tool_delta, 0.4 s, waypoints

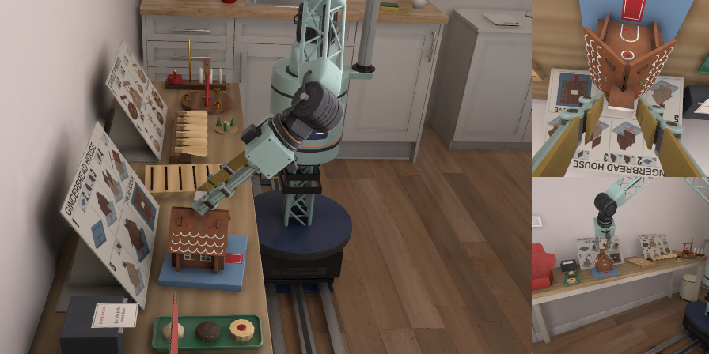R -97 752 1188, -70 71 2, -3 0 -100, 56. Base. Camera 944, 3 50 86, 100 -6 0

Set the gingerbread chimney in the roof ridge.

R499499465500500500504 B500500500
